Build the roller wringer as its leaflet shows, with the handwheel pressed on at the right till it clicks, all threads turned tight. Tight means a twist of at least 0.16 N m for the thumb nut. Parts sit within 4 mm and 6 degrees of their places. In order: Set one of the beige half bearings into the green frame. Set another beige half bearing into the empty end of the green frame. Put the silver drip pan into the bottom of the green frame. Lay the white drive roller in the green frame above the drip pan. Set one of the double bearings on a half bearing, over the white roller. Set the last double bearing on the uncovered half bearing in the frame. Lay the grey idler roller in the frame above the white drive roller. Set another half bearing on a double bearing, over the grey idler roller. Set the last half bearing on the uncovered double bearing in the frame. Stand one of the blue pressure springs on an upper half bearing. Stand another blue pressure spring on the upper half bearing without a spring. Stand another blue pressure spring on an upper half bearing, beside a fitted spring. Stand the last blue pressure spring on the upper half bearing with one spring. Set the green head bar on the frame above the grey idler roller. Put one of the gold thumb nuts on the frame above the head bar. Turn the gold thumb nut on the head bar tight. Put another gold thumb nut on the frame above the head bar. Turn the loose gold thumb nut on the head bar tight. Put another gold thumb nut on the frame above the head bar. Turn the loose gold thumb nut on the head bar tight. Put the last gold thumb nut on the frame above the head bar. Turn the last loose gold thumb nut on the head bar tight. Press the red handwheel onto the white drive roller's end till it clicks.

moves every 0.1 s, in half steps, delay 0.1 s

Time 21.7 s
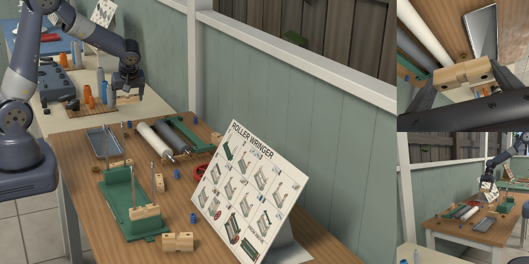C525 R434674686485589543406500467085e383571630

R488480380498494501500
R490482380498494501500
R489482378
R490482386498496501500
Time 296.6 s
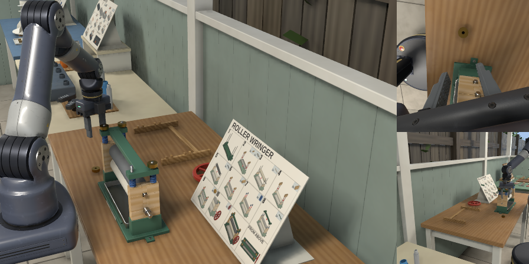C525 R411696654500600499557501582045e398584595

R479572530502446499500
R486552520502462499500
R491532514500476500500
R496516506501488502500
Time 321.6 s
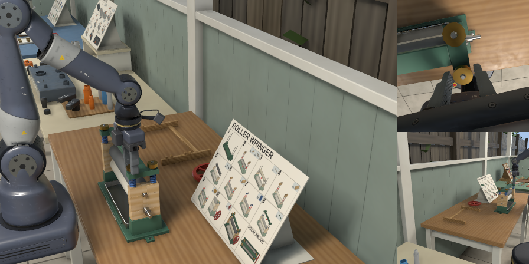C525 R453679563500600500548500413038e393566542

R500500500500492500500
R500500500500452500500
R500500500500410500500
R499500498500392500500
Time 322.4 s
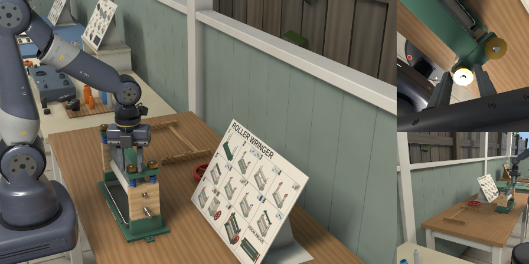C525 R453679563500600500599500514038e393566542

R499500498501390502500
R499500498500390500500
R499500498500390500500
R500500500500388500500
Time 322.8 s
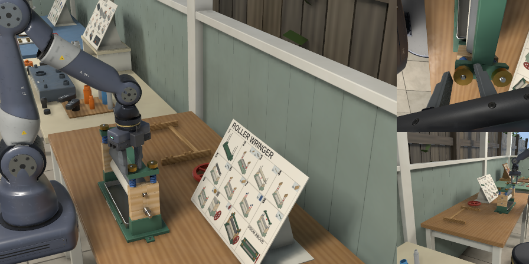C525 R453679563500600500555500583038e393566542

R500500500500390500500
R500498500500392500500
R499498498500390500500
R499500498500388500500
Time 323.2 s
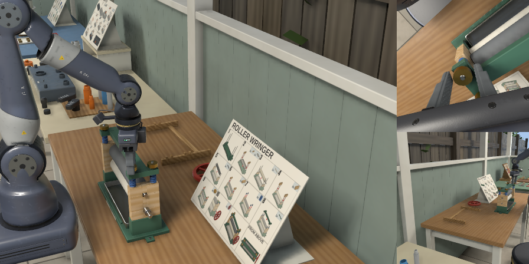C525 R453678563500600500475500597038e393566542

R500500500500388500500
R502500499500390500500
R502500499500388500500
R499500498500388500500
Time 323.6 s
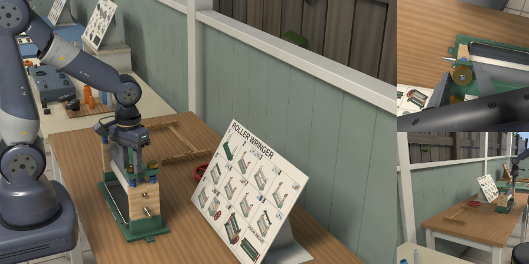C525 R453679563500600500411500545038e393566542

R499500498498390501500
R499498498500390500500
R500498500500390500500
R500500500500388500500
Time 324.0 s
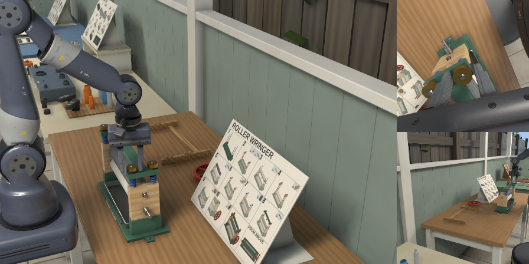C525 R453678563500600500407500464038e393566542

R500500500500388500500
R499500498500390500500
R499500498500398500500
R500500500500436500500
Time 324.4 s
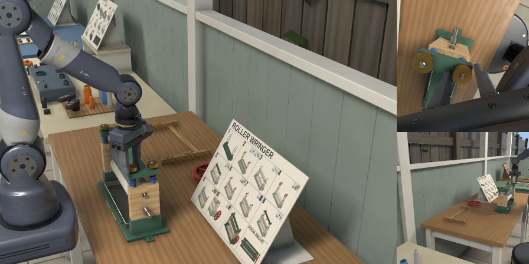C525 R453679563500600500464500407038e393566542

hold
hold
hold
R501498497500500500462
hold
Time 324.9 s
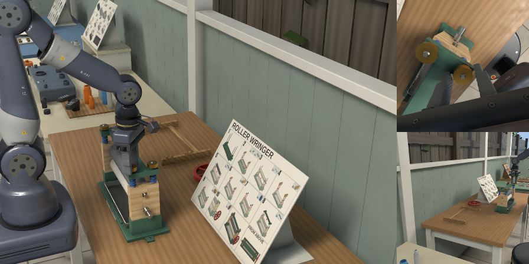C525 R453679563500600500473500404038e393566542

R500500500
hold
hold
hold
R499500498500526500500
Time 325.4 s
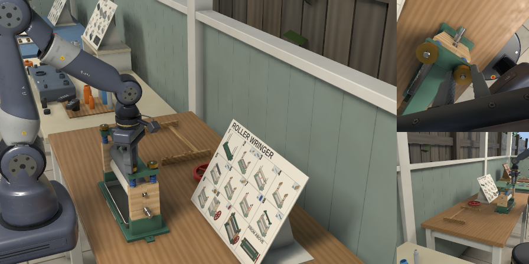C525 R453678563500600500473499404027e393566542

R499500498502570499500
R499500498500600500500
R499500498500610500500
R499500498500612500500
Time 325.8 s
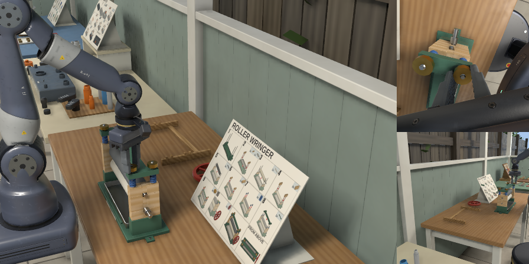C525 R453678563500600500426500433027e393566542

R499500498500612500500
R499502498500610500500
R499502498500610500500
R499502498500610500500
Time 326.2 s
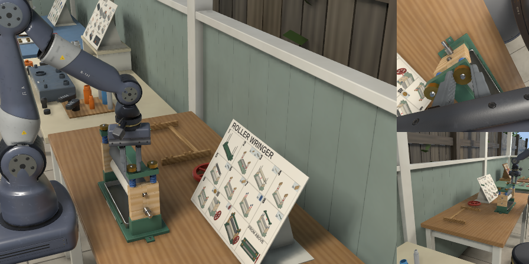C525 R453678563500600500401500511027e393566542

R499502498500612500500
R497502499500612500500
R497502499500610500500
R497502499500612500500
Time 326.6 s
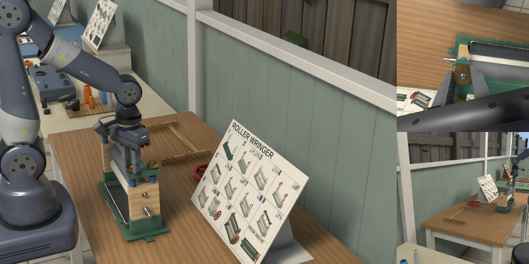C525 R454679563500600500442500581027e393566542

R497502499500612500500
R497502499500610500500
R497502499500610500500
R497502499500612500500
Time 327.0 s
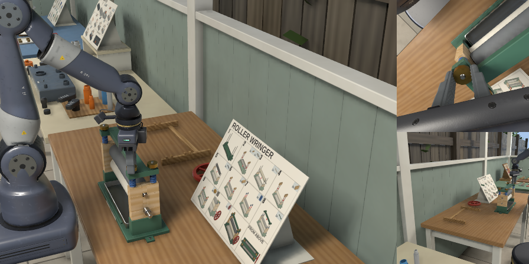C525 R454679563500600500522500597027e393566542

R497502499500612500500
R497502499500612500500
R498502501500610500500
R498502501500610500500
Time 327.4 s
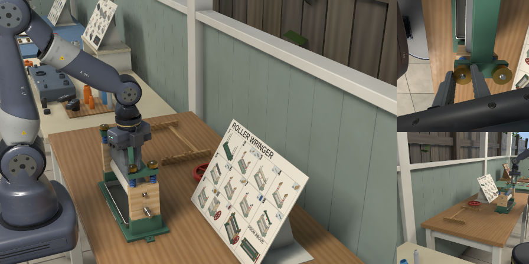C525 R453679563500600500588500548027e393566542

R498502501500612500500
R498502501500612500500
R498502501500612500500
R498502501500612500500
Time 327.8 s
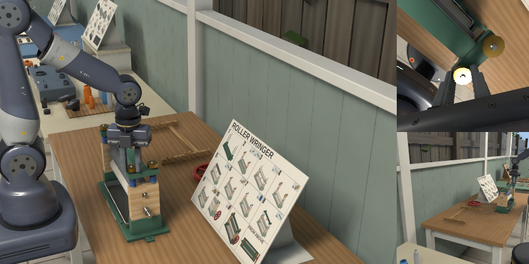C525 R453679563500600500594500466027e393566542

R500502500500612500500
R500502500500584500500
R500502500500538500500
R500502500500510500500
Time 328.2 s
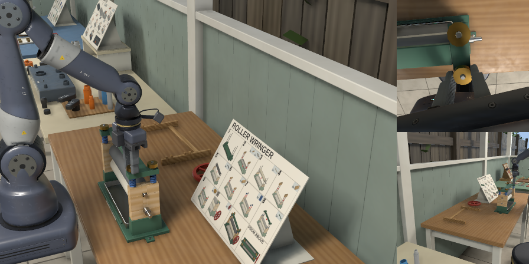C525 R453679563500600500550500414027e393566542

hold
hold
R500502500500498500511
hold
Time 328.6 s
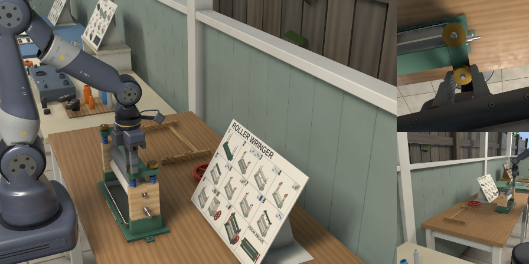C525 R453679563500600500548500412027e393566542

hold
hold
R499500498500474500500
R499500498500430500500
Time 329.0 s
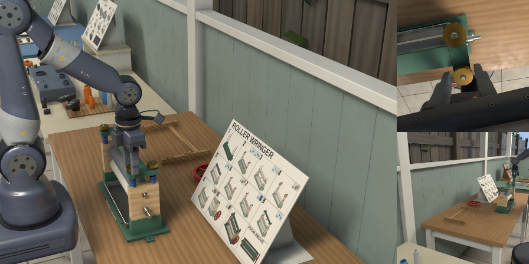C525 R453679563500600500551500414038e393566542

R500498500500398500500
R500498500500388500500
R500500500500388500500
R499500498500388500500
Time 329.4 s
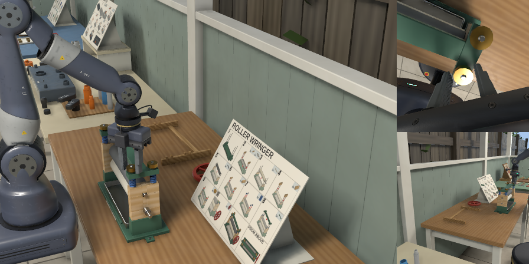C525 R453679563500600500596500472038e393566542

R499500498500386500500
R500500500500388500500
R500500500501388502500
R502498499501388502500
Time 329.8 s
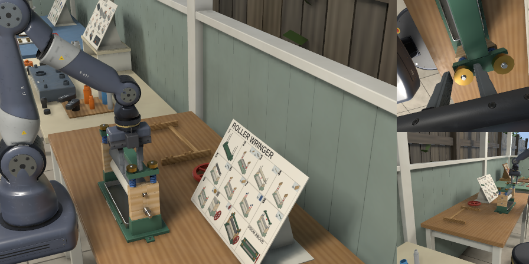C525 R453679563500600500584500555038e393566542

R501498497500390500500
R499500498500388500500
R500500500500386500500
R500500500500388500500
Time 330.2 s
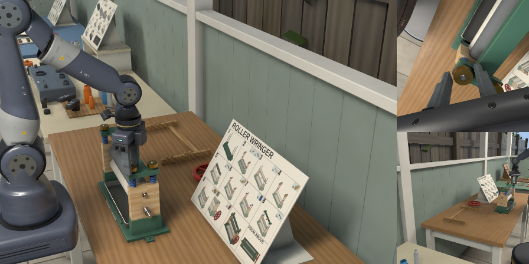C525 R453679563500600500513500599038e393566542

R499500498500388500500
R499500498500388500500
R500500500500388500500
R500498500500386500500
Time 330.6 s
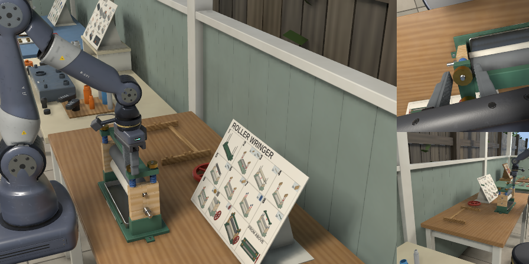C525 R453679563500600500434500575038e393566542

R500498500500386500500
R501500497500388500500
R501500497500388500500
R500500500500388500500
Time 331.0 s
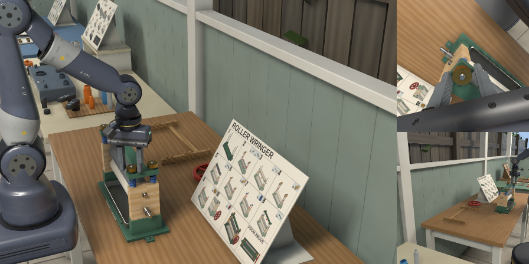C525 R453679563499600500400499499038e394566542

R500500500500414500500
R499500498500458500500
hold
hold
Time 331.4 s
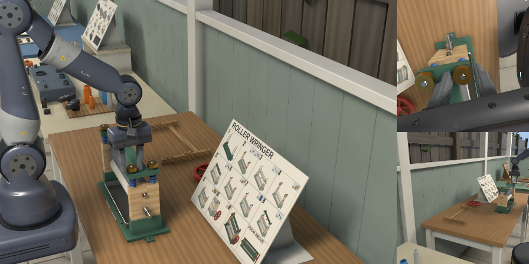C525 R453679563499600500413499451038e393566542

hold
R500500500500500500462
hold
hold
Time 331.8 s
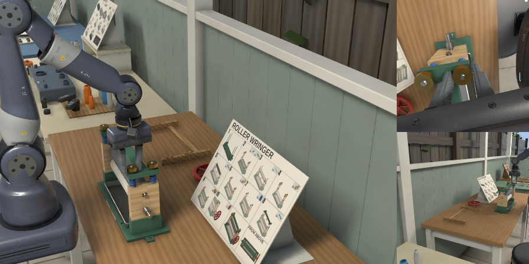C525 R453679563500600500413500451028e394566543

hold
hold
hold
R499498498500524500500
R499498498500566500500
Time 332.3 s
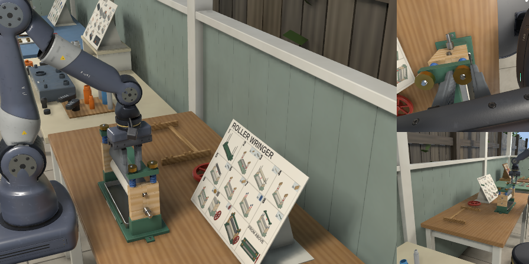C525 R453679563500600500410500457027e393566542

R499500498500594500500
R499500498500600500500
R499500498500600500500
R499500498500602500500
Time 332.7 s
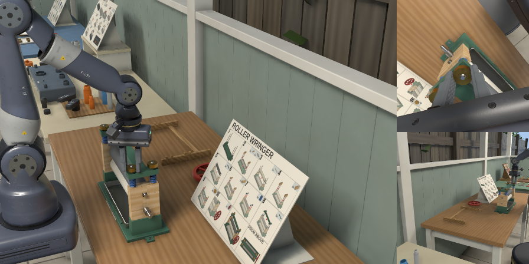C525 R453679563500600500404500529027e394566543

R499500498500602500500
R497500499500604500500
R497500499500602500500
R497500499500602500500
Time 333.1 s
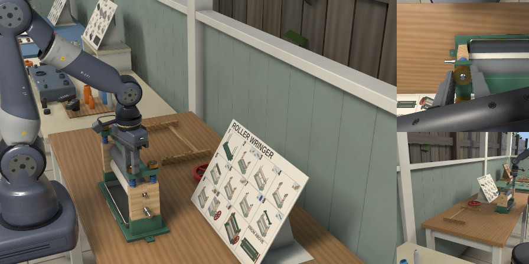C525 R454679563500600500453500588027e394566542

R497500499500604500500
R497500499500602500500
R497500499500602500500
R497500499500600500500
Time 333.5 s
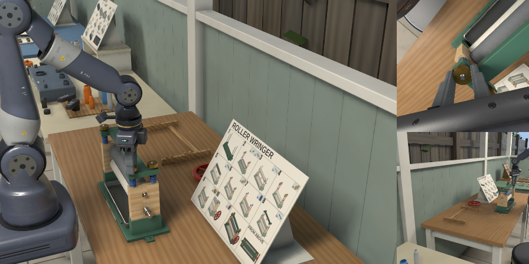C525 R454679563500600500529500596027e393566542

R497500499500602500500
R497500499500602500500
R498500501500592500500
R498500501500578500500
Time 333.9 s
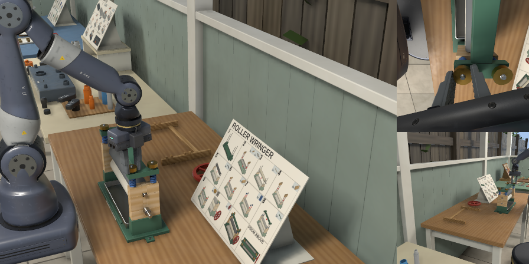C525 R454679563500600500586500550027e393566542

R498500501500568500500
R498500501500564500500
R498500501500564500500
R498500501500566500500
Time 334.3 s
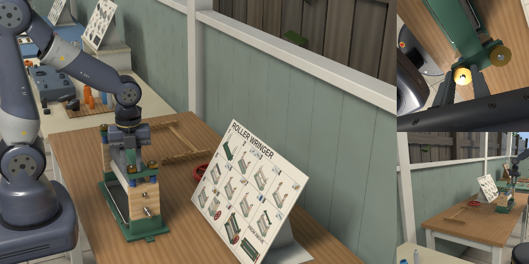C525 R453679563500600500600500503027e393566542

R498500501500566500500
R499500498500566500500
R499500498500568500500
R497500499500568500500
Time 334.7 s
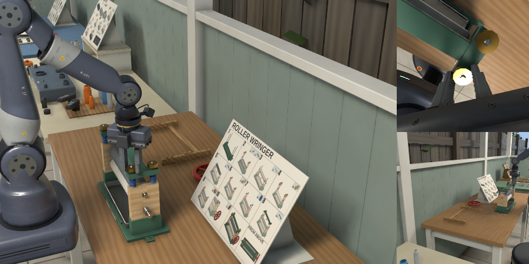C525 R453679563500600500590500456029e393566542

R498500501500568500500
R498500501500566500500
R498500501501548502500
R497500499501524502500
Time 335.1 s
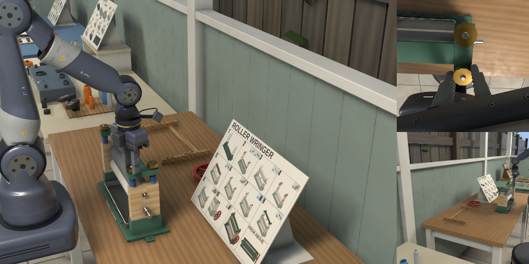C525 R453679563500600500563500422028e394566543

hold
hold
R500500500500504500514
hold
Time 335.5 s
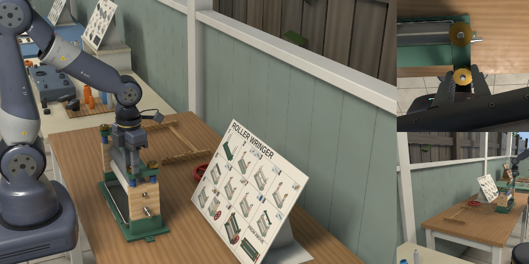C525 R453679563500600500560500420032e394566543

hold
hold
hold
hold
R499482498
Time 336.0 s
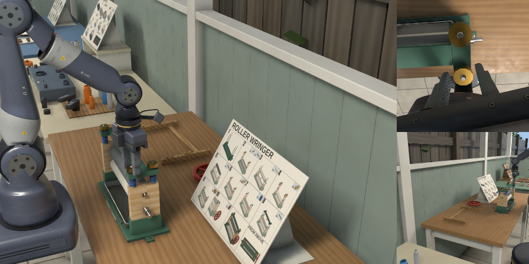C525 R453679563500600500559500419042e394566543

R501464502
R512452519500494500500
R526452539500488500500
R544482564500484500500
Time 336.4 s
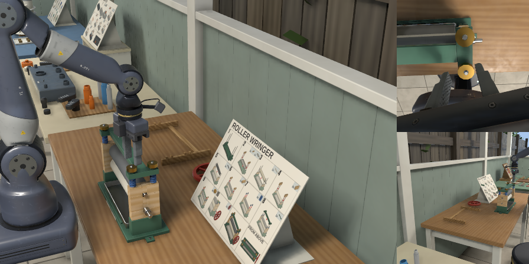C525 R456670567500600500562500422042e391565542

R559518584500478500500
R565534595500476500500
R563536596502476499500
R561536596502474499500
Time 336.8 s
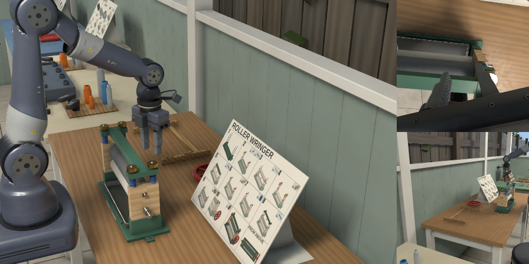C525 R469675587500600499575500434042e410569553

R562538594502474499500
R562542592502476499500
R562544592502476499500
R562546592502474499500
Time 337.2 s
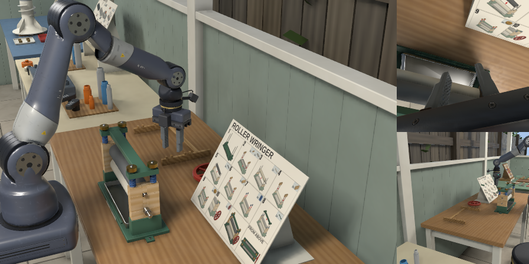C525 R483684608500600499586500449042e426578568

R562548592502474499500
R560548588502476499500
R560550588502476499500
R559552586502476499500
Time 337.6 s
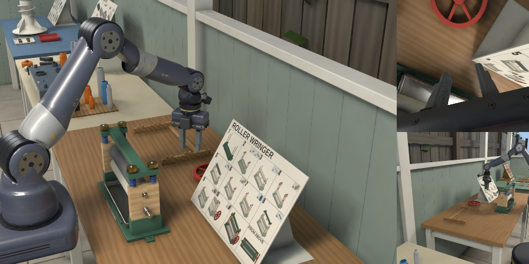C525 R497694628499600499594500466042e440594582

R558552587502476499500
R552546578501478497500
R545540566501480497500
R533530547502486499500
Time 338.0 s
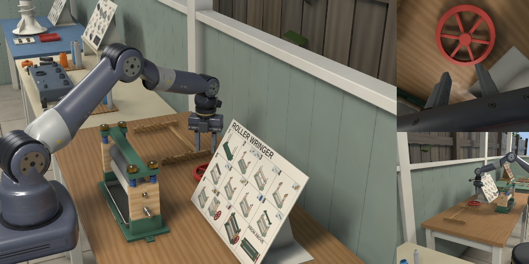C525 R508705646500600499599500483042e449616594

R522518528502492499500
R511506513502496499500
hold
hold
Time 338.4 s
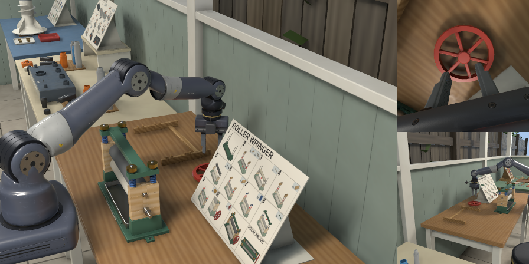C525 R511707650500600500599500487042e451623597

R499498496
R499502496502500499532
R499516498
R501532497
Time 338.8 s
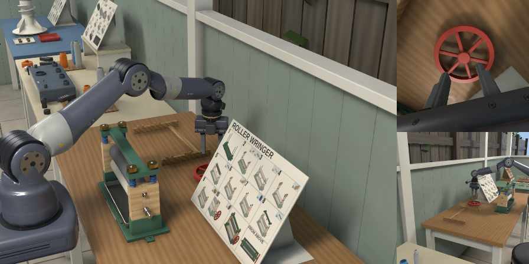C525 R511709650500600500599500487053e452623597

R500554496
R502570495
R500572496500502500500
R499560498
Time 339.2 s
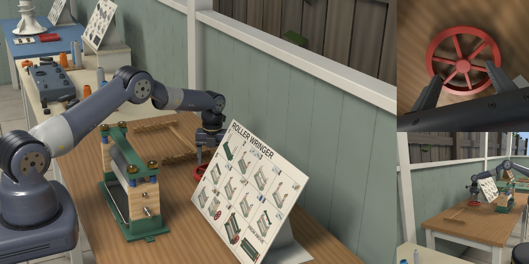C525 R512723650500600500599500486074e454631598

R499546498
R499532498
R499516496
R499504498
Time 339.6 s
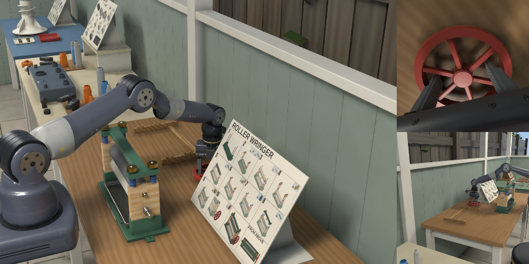C525 R512731649500600500599500486074e455636599

hold
hold
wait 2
R499496496
hold
